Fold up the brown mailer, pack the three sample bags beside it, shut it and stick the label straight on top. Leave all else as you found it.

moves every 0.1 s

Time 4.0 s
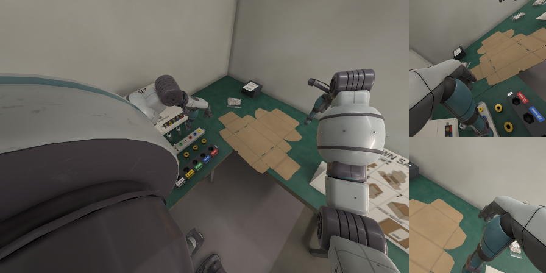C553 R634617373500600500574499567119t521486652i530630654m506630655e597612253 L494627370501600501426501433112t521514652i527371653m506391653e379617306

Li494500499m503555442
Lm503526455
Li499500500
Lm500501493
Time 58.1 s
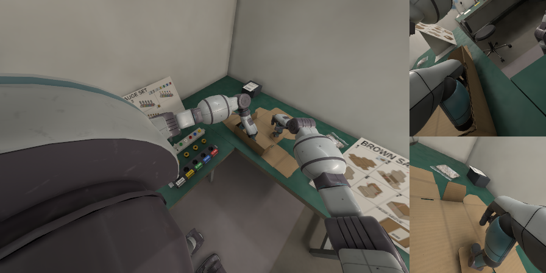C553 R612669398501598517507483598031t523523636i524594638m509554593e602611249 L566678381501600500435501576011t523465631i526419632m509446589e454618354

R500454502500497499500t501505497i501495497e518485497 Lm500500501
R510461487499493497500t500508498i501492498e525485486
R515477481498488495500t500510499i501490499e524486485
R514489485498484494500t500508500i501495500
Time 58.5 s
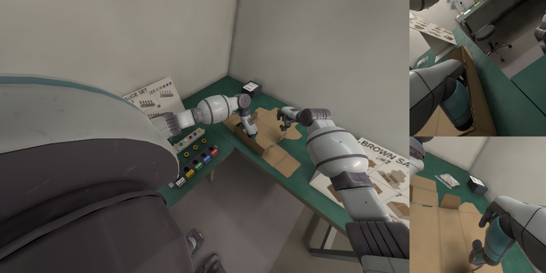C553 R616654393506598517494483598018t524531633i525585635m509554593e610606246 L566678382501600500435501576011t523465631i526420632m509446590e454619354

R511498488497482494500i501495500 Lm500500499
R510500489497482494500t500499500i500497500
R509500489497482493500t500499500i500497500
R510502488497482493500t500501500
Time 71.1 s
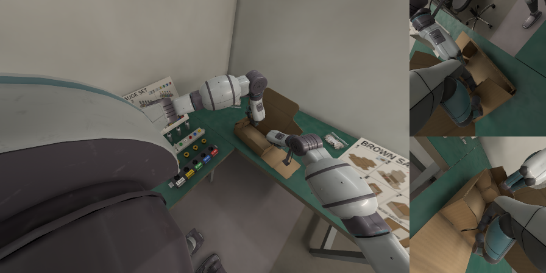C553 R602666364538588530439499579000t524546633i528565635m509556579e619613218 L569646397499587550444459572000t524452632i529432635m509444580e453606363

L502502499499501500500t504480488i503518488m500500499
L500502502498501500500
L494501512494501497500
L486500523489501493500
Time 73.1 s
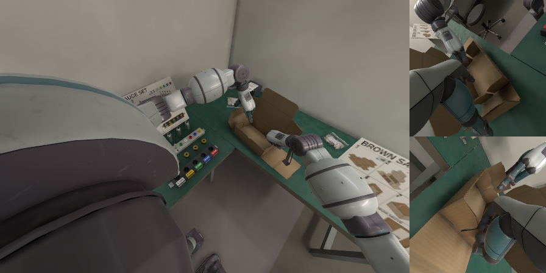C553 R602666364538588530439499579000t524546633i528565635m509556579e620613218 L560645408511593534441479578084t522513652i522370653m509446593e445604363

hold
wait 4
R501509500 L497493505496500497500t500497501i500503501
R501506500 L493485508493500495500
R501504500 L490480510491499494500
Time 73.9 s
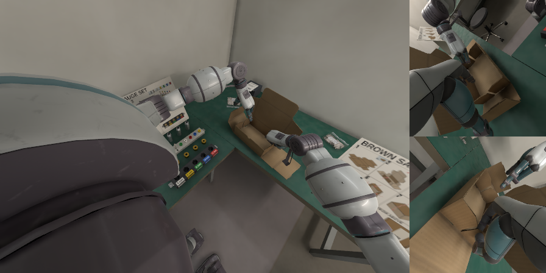C553 R602666364538588530439499579000t524547633i528565635m509556579e620613218 L559643409514594531440483578083t522513652i522371653m509446593e443603364

R501502501 L489482511490499493500t500496501i499500500
R501501501 L483489520488500491500i500503501
L477498530486500490500t500495501i500506502m500500499
L474507536485500489500t500487503i500516504m500500497
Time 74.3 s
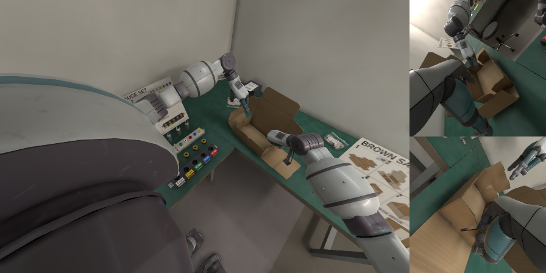C553 R602665363538588529439500579000t524547633i528565635m509556579e620613217 L552636416527595513439506579077t522508653i522375654m509446593e441602364

L474511537485500489500t500497500i500501500m499500500
L476516535486500490500t500498499i500500499m500500501
L478521532487500491500i500497498
L483530525488500492500t500498499i500498498
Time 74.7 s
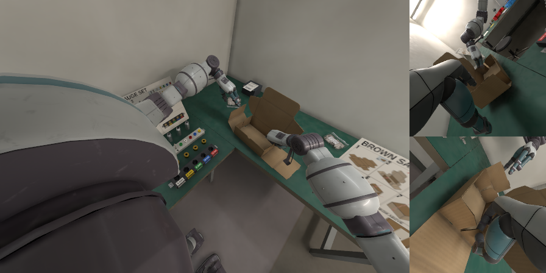C553 R602665363538588529439500579000t524547633i528565635m509556579e620613217 L542641430542590493443532575067t522503653i522384656m509446593e448602365

L488536517488499492500t500495500i500499498
L498537503489499493500t500494500i500501498
L506532492490500493500t500494500i500504498
L515522480491500493500t500494500i500506499
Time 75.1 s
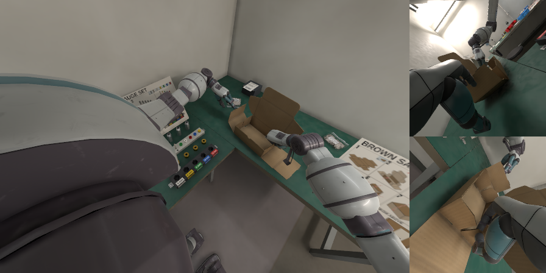C553 R602665363538588529439500579000t524547633i528565635m509556579e620613217 L541654432554581479448552568060t522497653i522387655m509446593e461603365

L520512473491500494500t500494500i500503499
L522506470491500494500t500494500i500504500
L521503471491500494500t500495500i500505500
L520504472492500495500t500495500i500506500e500518486
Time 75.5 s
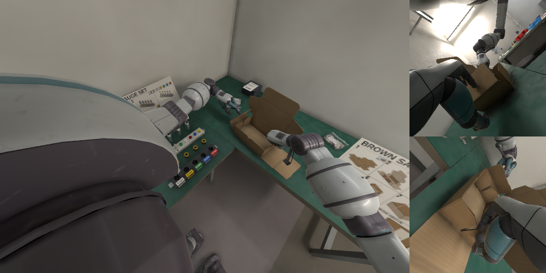C553 R602665363538588529439500579000t524547633i528565635m509556579e620613217 L549657421561574470453564561052t522491653i522391654m509446593e463611359

L519503474493500495500t500495500i500505500e499517487
L517502476495500496500t500495500i500505500
L516502478497500498500t500496500i500505500
L514501480t500496500i500505500
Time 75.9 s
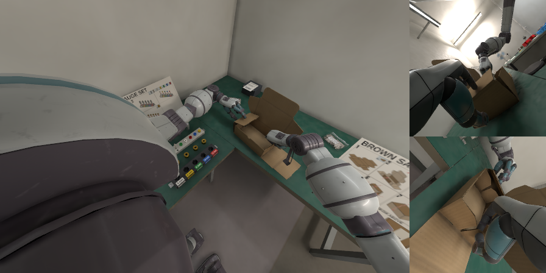C553 R602666363538588529439500579000t524547633i528565635m509556579e620613217 L556657411565567464457571555043t522485653i521398654m509446593e461618354

L514501482499501500500t500496500i500505500
L512502486499503503500t500496500i500500501
L512501489499506507500t499496500i500499500
L511501492500508511500t499496500
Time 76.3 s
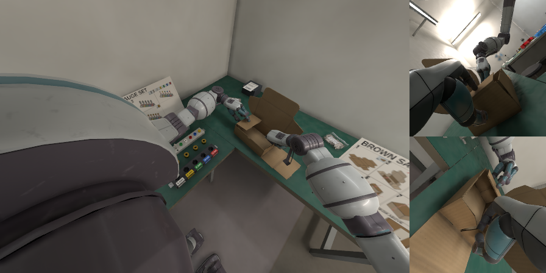C553 R602666363538588529439500579000t524547633i528565635m509556579e620613217 L563657403560569460456570556037t522480653i521401655m509446593e463620352

L509502494502509513500
L506503497504507514500t500497500
L503504499506505514500t500501500i500501500
L502504499508504513500t501496500i501506500m500500498
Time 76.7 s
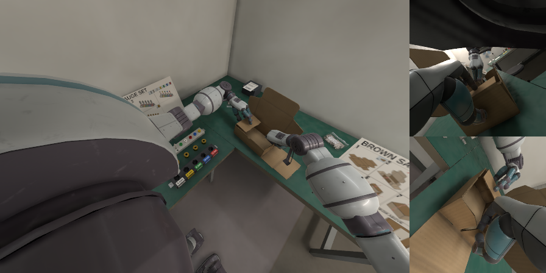C553 R602666363538588529439500579000t524547633i528565635m509556579e620613217 L564659401541581459450558564034t521478653i521400654m509446593e468615356

L502504499509503512500t501496500i501507500m500500497
L502504500508502510500t501495500m500500497
L501504500506502509500t500495500i500505500m500500498
L501503500i500505500e499494504
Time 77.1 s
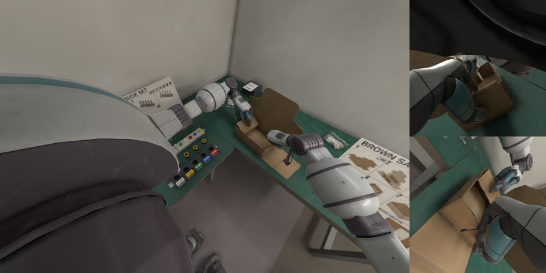C553 R602666363538588529439500579000t524547633i528565635m509556579e620613217 L565660401527590467445543571027t522474653i522406654m509446590e468612358

Lt500496499i500505499m500500499
L500501501501500500500t500495499i500505499
Lt500495499
Li500504500
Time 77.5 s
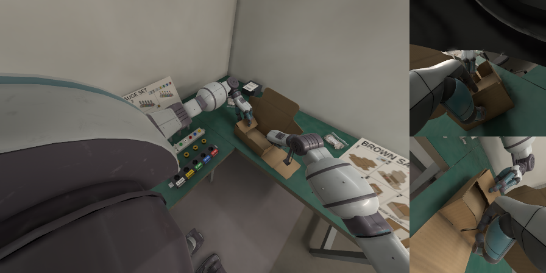C553 R602666363538588529439500579000t524547633i528565635m509556579e620613217 L565661401525591468444541572024t522472653i522409654m509446589e468611359

hold
hold
L500500499t500494500
L500499498
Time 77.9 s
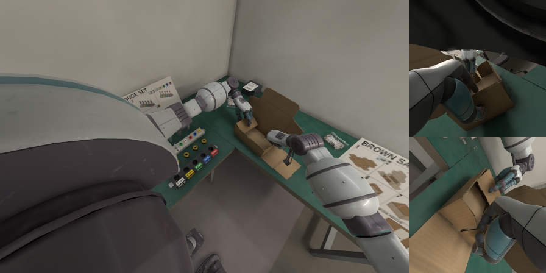C553 R602666363538588529439500579000t524547633i528565635m509556579e620613217 L565660401525591468444541572024t522472653i522410654m509446589e468611359

Lt500494499i500504499
Lt501493499
Li500505500
Li500504500
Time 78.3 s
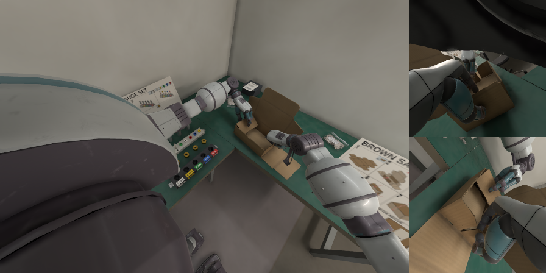C553 R602666363538588529439500579000t524547633i528565635m509556579e620613217 L565660401525591468444541572022t522471653i522411654m509446589e467611359

L500501500t500494499
L500504502502500502500m500500499
L500509503504500504500
L501512501504500503500t500494499i500504499m500500498
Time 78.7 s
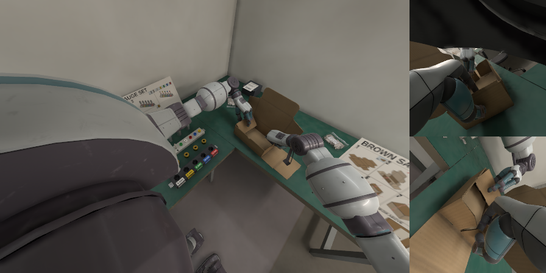C553 R602666363538588529439500579000t524547633i528565635m509556579e620613217 L564661401523592470444538573019t522469653i522412654m509446588e467611359

L503516497502500502500m500500499
L505519494m500500499
L506522492t499496499m500501499
L506523491499500501500t500496500i500500501
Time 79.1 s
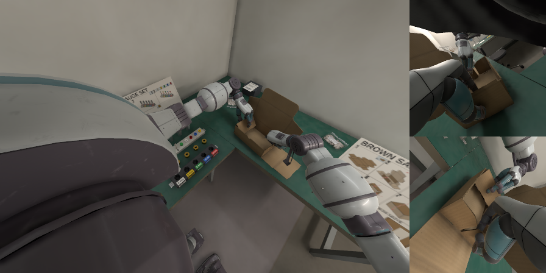C553 R603666364538588529439500579000t524547633i528565635m509556579e620613218 L566663402522594474443534575022t522471653i523415654m509443580e468612360

L505523492t500495500i500499501m500502504
L504522493m500502507
Li500499500m500502509
Lt500491499m500502510
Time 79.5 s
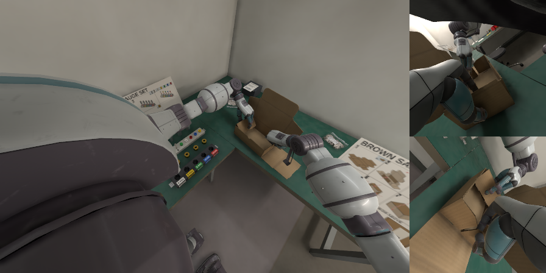C553 R603666364538588529439500579000t524547633i528565635m509556579e620613219 L567664401521595476443532575027t521477654i523414655m509444576e468612359

L502519496t500488498i500502499m500502511
L499514500t500487498i500503499
L496508505m500501512
L495504507497500501500
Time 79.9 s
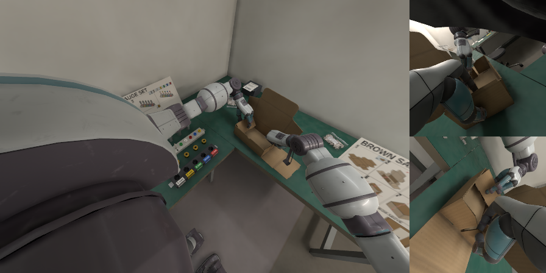C553 R602666364537588529439499579000t524547633i528565635m509556579e620613218 L566663401521595476443532575023t521473654i523415654m509444579e467612359

L495503506
L497504504498500501500
Li500503500
hold
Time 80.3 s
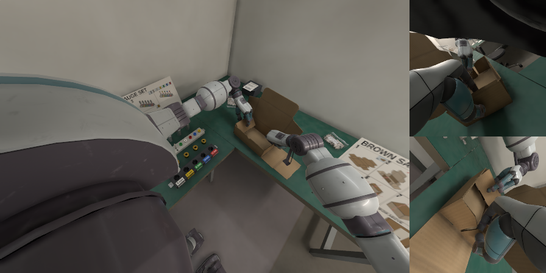C553 R602666363538588529439500579000t524547633i528565635m509556579e620613217 L564662402520595475443532575016t521466652i522414654m509445586e466611360

hold
Li501505499
hold
hold
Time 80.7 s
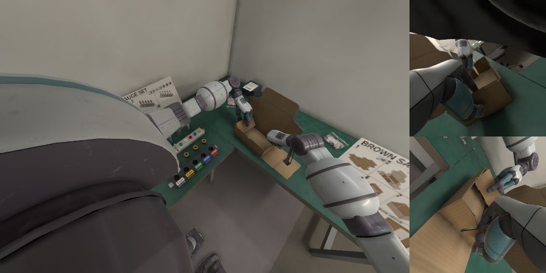C553 R602665363538588529439500579000t524547633i528565635m509556579e620613218 L564662402521595475443532575016t521466652i523415654m509445586e466611360

Lt500499500i500502500m500500501
Lt500501500i500499500
hold
Lt500501500i500498500m500500501
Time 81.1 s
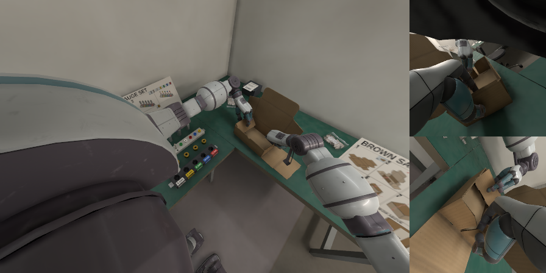C553 R602666364538588529439500579000t524547633i528565635m509556579e620613218 L564662402521595475443533575018t521467653i523413654m509444586e466611360

L500506500498500500500t500501500
L500505500497500499500m500500501
L501507499497500499500
L503512497499500500500
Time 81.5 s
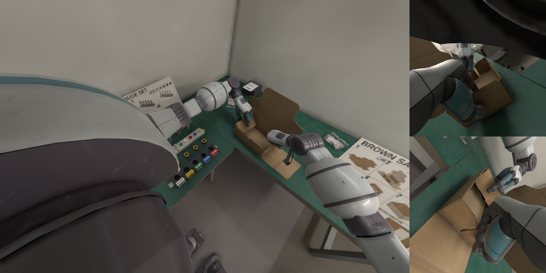C553 R602666363538588529439500579000t524547633i528565635m509556579e620613218 L564662402522594473443535574020t521468653i523412654m509444584e467611359

L504516494500500501500i499500500m500501502
L505520492m500501503
L506523491499500502500
L506525490m500502507
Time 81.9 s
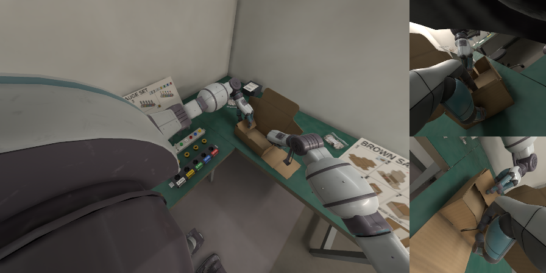C553 R603666364538588529439500579000t524547633i528565635m509556579e620613218 L567663401522594475443533575026t521474653i522412654m510444579e468612359

L506525490t501493499m500503508
Lt501490499i500501500
Lt501488498i500502500m499503511
L503523493t501485498
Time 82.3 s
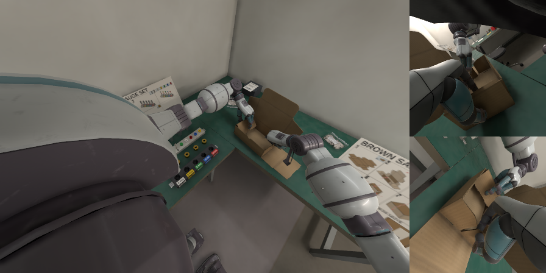C553 R603666364538588529439500579000t524547633i528565635m509556579e620613218 L567664400521595476443532576028t521478653i522413654m509445578e468613359

L501518497t501496500m499501517
L496510503t501498500i500503500m499501516
L494505507
L494504508497500501500t501497500i500499500m500500511
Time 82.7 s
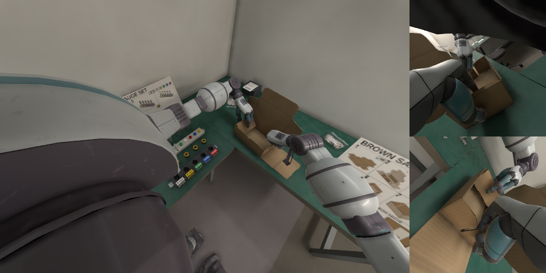C553 R602666364537588530439499579000t524547633i528565635m509556579e620613218 L565662402521595475443532575025t521476653i522414655m508446587e466612359

L496505506t501493499i501504499m500500506
Lt501493499i501505499m500500503
L500507501498500501500m500500502
Lt500497500i500505500m500500501
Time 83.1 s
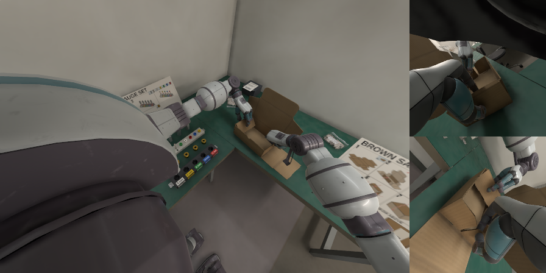C553 R602665363538588529439500579000t524547633i528565635m509556579e620613218 L564661402521595475443532575018t522469652i523415654m509445588e466611359

Li500505499
Lt499498500
Lt500497500i501506499
hold
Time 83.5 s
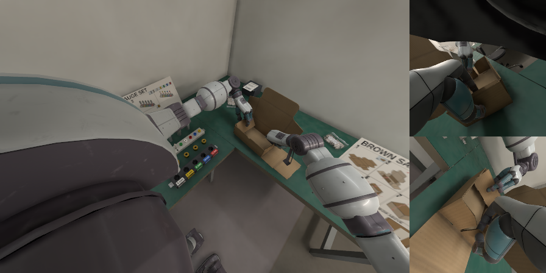C553 R602665364538588529439500579000t524547633i528565635m509556579e620613218 L564662402521595475443533575016t522468653i523417654m509445587e466611359

hold
Lt500497499i501505499
hold
L500507500500500501500i500505499
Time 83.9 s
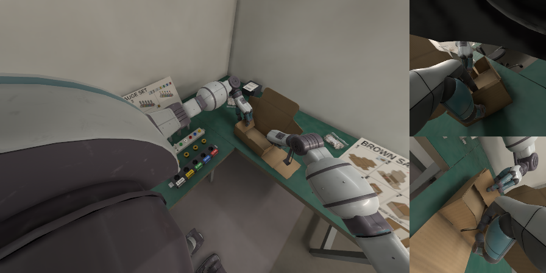C553 R602665364538588529439500579000t524547633i528565635m509556579e620613218 L564662402521595475443532575015t522467652i523418654m509445587e467611360

L501509497504499504500
L501511494509499508500t500497500
L502513493511499510500t500496500
L503516492510500510500t500495500i500504500m500500502
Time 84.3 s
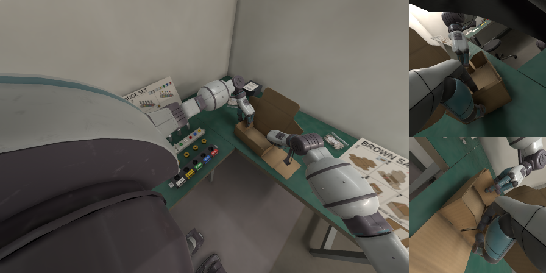C553 R602666364538588529439500579000t524547633i528565635m509556579e620613218 L565663401511599488439516578012t522467653i524422654m509446584e464611360

L502517493509500509500t500493499i500504500e496499501
L502517495507500507500i501506499
L501516496504500504500t501490498m500500504
Lt501489498i501505499
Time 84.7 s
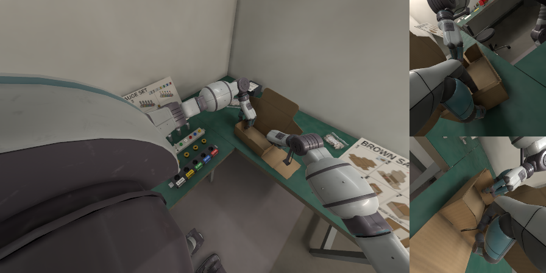C553 R602666364538588529439500579000t524547633i528565635m509556579e620613218 L565666400503600498438503579013t521469653i524426653m509445586e462610361

Lt502486497
Li501504499m500501500
Lt502485497
Lt502484496i501504498
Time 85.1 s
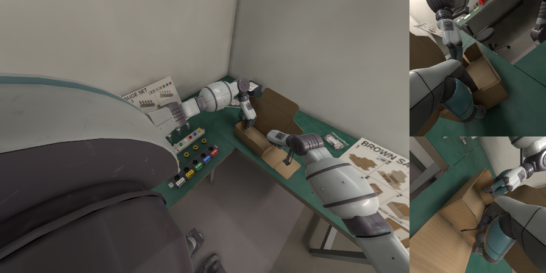C553 R602666363538588529439500579000t524547633i528565635m509556579e620613217 L565666400502600499438502579011t521469653i525430652m509444586e462610360

Lt502483496i500504498m500501499
Lt502482496
Lt502482496i500503499
Lt502481495i500504499m500501498
L500505499499500500500t503480495i501505499
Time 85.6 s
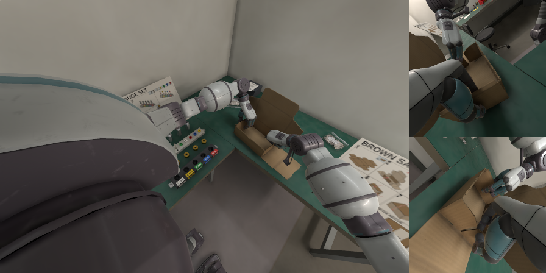C553 R602666363538588529439500579000t524547633i528565635m509556579e620613217 L565666400502600499438502579010t521468653i525432651m509444586e462610360

L500504499503500503500t503479494i501505498
L501503500508499507500t503478495i501506498
L501502500511499509500t503479494i501506497
L501500500511500509500t503477494i502510497m500501498
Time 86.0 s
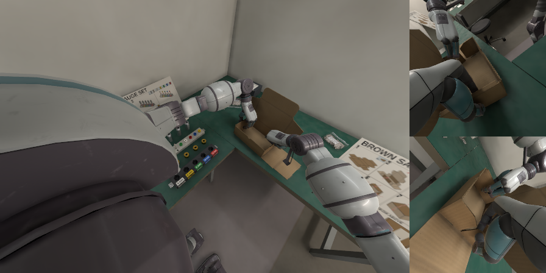C553 R602666363538588529439500579000t524547633i528565635m509556579e620613217 L565667401493599510439488578005t521464652i525432651m509444585e462609361

L501500499507500506500t502477494i502512496m500501498
Lt502478493i502513495
Lt502477493i502515494m500500498
L500501500500500500500t503476492i503516494
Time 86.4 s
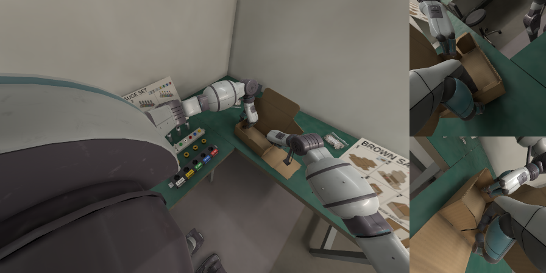C553 R602666363538588529439500579000t524547633i528565635m509556579e620613217 L564667401488598516439480577001t521461652i525434651m509445583e462608362

Rt503521487i504481487 Lt503475492i503517494
Lt503474491i503517493
Lt503473491i503518492m500501498
hold
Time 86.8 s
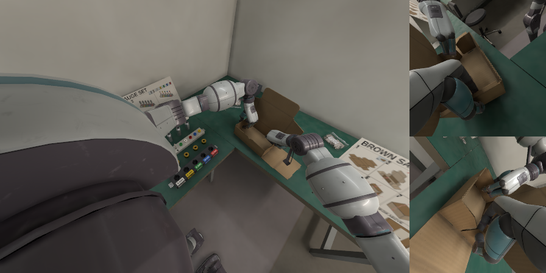C553 R602666363538588529439500579000t524547633i528565635m509556579e620613217 L564667401487598517439479577000t522460653i527435652m509444582e462608362

Lt503472489i502519490
Lt501471489i498520490
Lt501470488i499521489m500500498
hold
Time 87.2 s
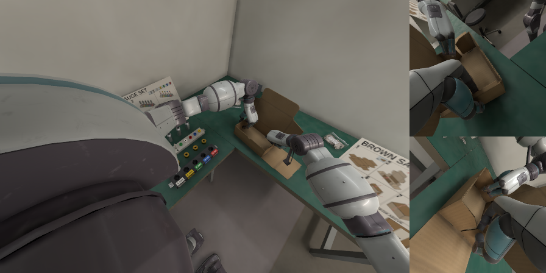C553 R602666363538588529439500579000t524547633i528565635m509556579e620613217 L564667401487598517440479577000t522460653i526435652m509444581e462608362

L500500499500500500500t502482495i502512495m500500499
L498500498502499501500t501498500i501501500m500501500
L498500498502498502500t501501500i501499500
L498500498m500500501
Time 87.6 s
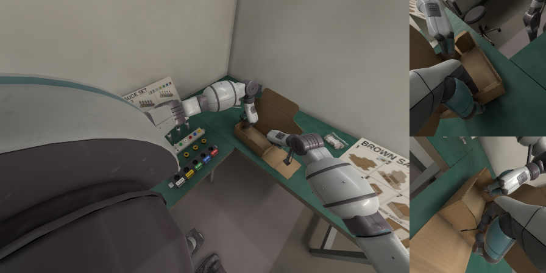C553 R602666363538588529439500579000t524547633i528565635m509556579e620613217 L564667400486597518439477576002t521461653i526434652m509444581e462608362

L499500499503500502500t501500499i501500499
L500500499508500506500i501500499
L501499499511500509500t501502500i501498500
L502497499512500509500t501503500
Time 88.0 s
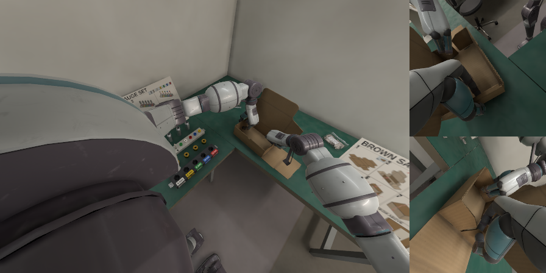C553 R602666363538588529439500579000t524547633i528565635m509556579e620613217 L563666400478594527441465573006t522464653i527430653m509444582e463607362

L502497499511500509500
L501498499510500509500t500501499i500501499
L500498500505500504500t499494499i497496501m500502511
L500496500496501497500t499487498i497502500m500502508
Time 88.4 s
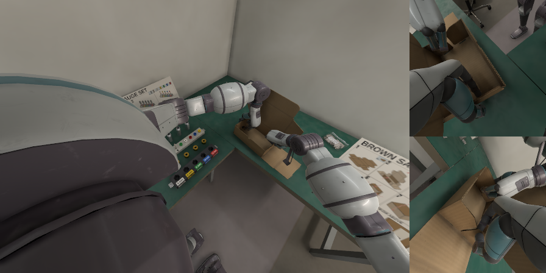C553 R602666363537588529439499579000t524547633i528565635m509556579e620613217 L563665400469587539445450567011t523468653i526427653m509445584e465605363

L499496501488500491500t501478495i500512496m500501503
L499496501485500489500t503471491i504526489m500500496
L500497501485500488500t502474491i505526489
L500498501485500488500t501478492i503519492m500500496
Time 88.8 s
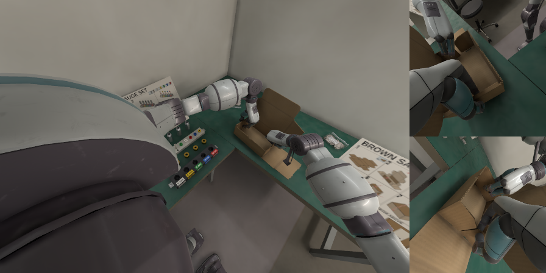C553 R602666363538588529439500579000t524547633i528565635m509556579e620613217 L563663400483596521440473575000t523458652i525433651m509446586e462607362

L500498502485500488500t502472489i504521490m500500496
L499497503485500488500t502469487m500500496
L498497503485500488500t502466486i504520490m500500497
L497498504486500489500m500500497
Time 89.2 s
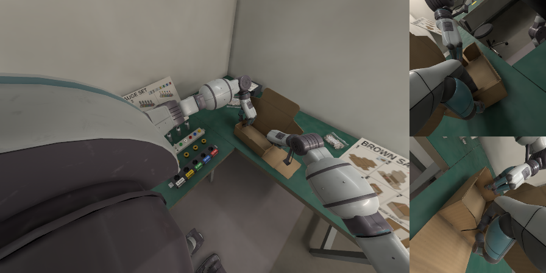C553 R602666363537588529439499579000t524547633i528565635m509556579e620613217 L563663400500600501438499578000t523460652i526436651m509443581e460609361

L498499503488499491500t502466486
Li504522489m500501498
L500500500
L501499500499500500500
